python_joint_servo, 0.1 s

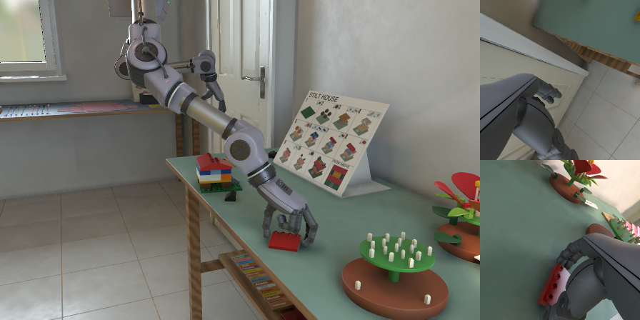R joints -5 38 58 42 -27 4, 351 -636 19, -4 2 -100, 91 -41 -5, 74, tips 15 2 124, 25 91 126, 5 91 125, -11 40 66, -27 37 59. L joints -29 11 126 -4 -89 -1, 218 358 152, -47 26 -85, -88 -3 48, 96, tips 15 12 123, 26 -105 124, 5 -106 125, -16 -106 122, -39 -101 104. Torso joints 576. Base. Camera 148 -1486 428, 11 96 -26, 99 -12 0
right.servo_j([-0.080, 0.664, 1.005, 0.741, -0.463, 0.068])
right.gripper.move(0.074)
right.move_thumb(0.015, 0.002, 0.124)
right.move_index(0.025, 0.091, 0.126)
right.move_middle(0.005, 0.091, 0.125)
right.move_ring(-0.011, 0.040, 0.066)
right.move_little(-0.027, 0.037, 0.059)
left.servo_j([-0.500, 0.197, 2.201, -0.066, -1.556, -0.017])
left.gripper.move(0.096)
left.move_thumb(0.015, 0.012, 0.123)
left.move_index(0.026, -0.105, 0.124)
left.move_middle(0.005, -0.106, 0.125)
left.move_ring(-0.016, -0.106, 0.122)
left.move_little(-0.039, -0.101, 0.104)
torso.move(0.576)
base.move(0.000, 0.000, 0.000)

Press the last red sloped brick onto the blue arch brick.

right.servo_j([-0.082, 0.665, 1.006, 0.740, -0.462, 0.069])
right.gripper.move(0.065)
right.move_thumb(0.015, 0.008, 0.124)
right.move_index(0.024, 0.087, 0.126)
right.move_middle(0.005, 0.085, 0.125)
right.move_little(-0.027, 0.037, 0.058)
left.servo_j([-0.500, 0.198, 2.201, -0.064, -1.557, -0.016])
left.move_little(-0.040, -0.102, 0.103)
